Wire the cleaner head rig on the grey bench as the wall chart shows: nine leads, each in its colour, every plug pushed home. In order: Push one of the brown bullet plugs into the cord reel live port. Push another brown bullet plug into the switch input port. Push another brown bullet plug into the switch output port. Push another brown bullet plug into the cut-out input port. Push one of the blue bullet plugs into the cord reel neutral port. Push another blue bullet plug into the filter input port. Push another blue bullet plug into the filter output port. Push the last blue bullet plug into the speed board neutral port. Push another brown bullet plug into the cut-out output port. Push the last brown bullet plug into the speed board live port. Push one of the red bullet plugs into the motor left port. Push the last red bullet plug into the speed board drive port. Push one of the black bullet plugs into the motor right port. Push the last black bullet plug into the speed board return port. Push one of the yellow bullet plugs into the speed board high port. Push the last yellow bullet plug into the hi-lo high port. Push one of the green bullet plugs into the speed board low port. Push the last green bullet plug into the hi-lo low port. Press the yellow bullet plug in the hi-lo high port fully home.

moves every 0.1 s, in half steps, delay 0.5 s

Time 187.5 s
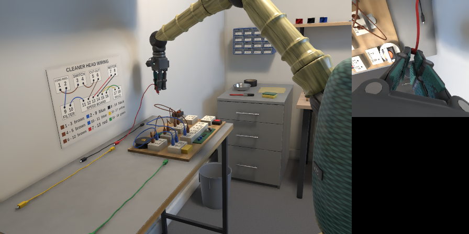C519 R476580614489599496452498588011e568480544

R562530428502552499500
R557538404502552496500
R551542398500550497500
R542548410499546498500
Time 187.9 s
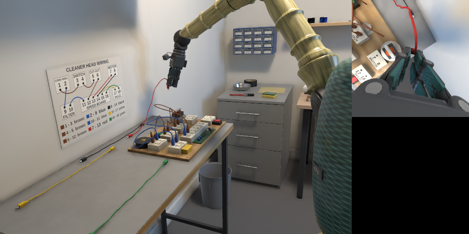C519 R492580621470595496484499599011e587473546

R534558430499540498500
R521570463499526498500
R508572487497514500500
R501552492
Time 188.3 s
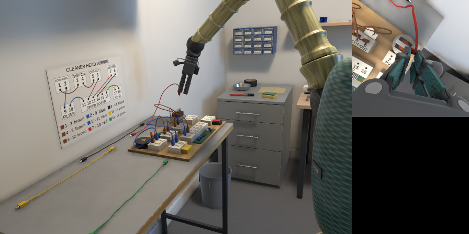C519 R505588603471595509524498597011e586461525

R501532492500502500500
R501516494
hold
hold
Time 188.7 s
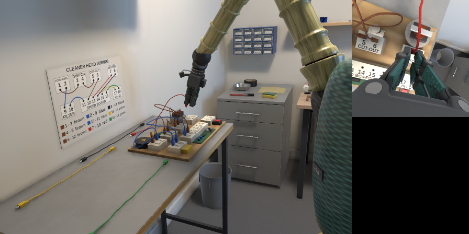C519 R509602593474595514544499590011e579461520

hold
R500498500
hold
hold
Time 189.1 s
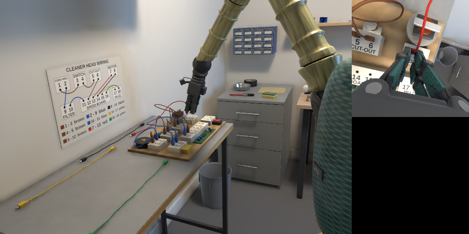C519 R509607592474596514545499589011e577463522

R500498500
R500498500
hold
hold
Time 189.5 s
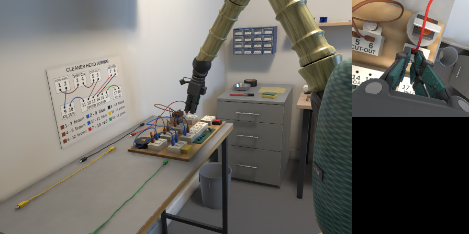C519 R509607592474595514545499589011e577463522

R499512498
R499522498
R499522498
R499516498
R500514497
R500518500
R500522500
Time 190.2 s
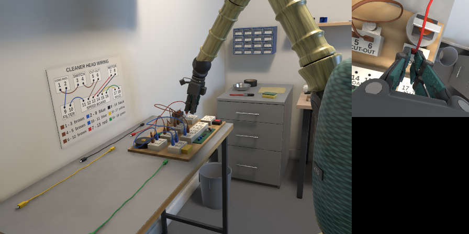C519 R509609592474596514545499589011e576464524

R500524500
R500520500
hold
hold
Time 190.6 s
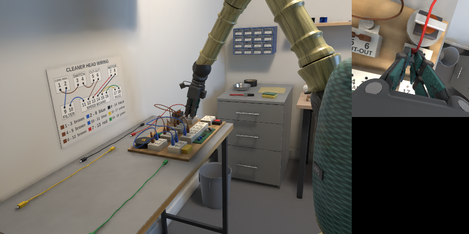C519 R509612592474595515545499589011e575465526

hold
R500506500
R500498500
R500496500
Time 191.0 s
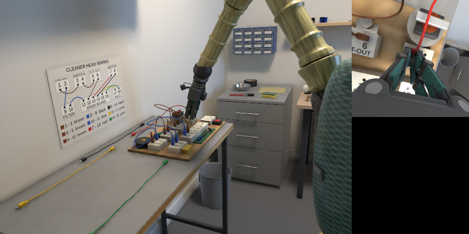C519 R509613592472595515545499589011e576465527

R500496500500500500500
hold
hold
R500498500500502500514
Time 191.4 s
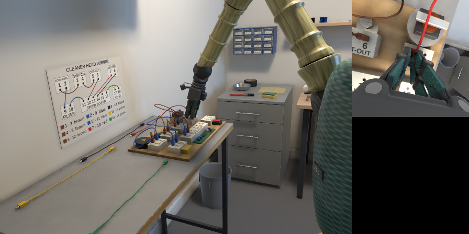C519 R509613592474595514545499589011e575465526

R500498500500502500510
hold
hold
hold
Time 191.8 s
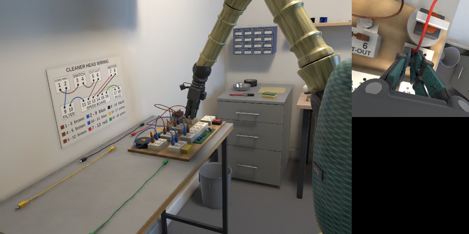C519 R509613592474595514545499589011e575465526

hold
hold
hold
hold
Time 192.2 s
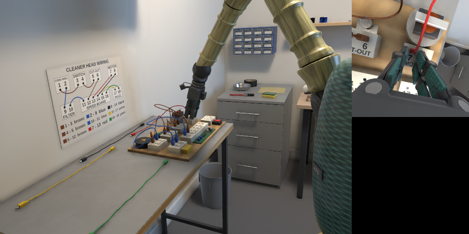C519 R509613592474595514546499589021e575465526

R500500497
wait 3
R508476494e508488480
R516450491500500500509e518474460
R518422487500502497500
R517406486497508492500
R508418490489522484500
R497438492482534474500
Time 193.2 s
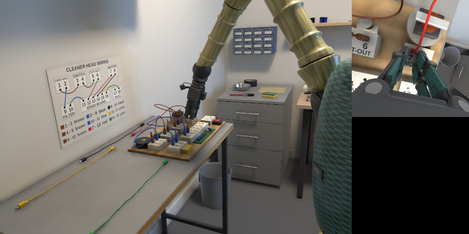C519 R510612592474596514546500589021e576464525

R490456497478540469500
R489464498475540471500
R489466498473540475500
R489466498471540476500
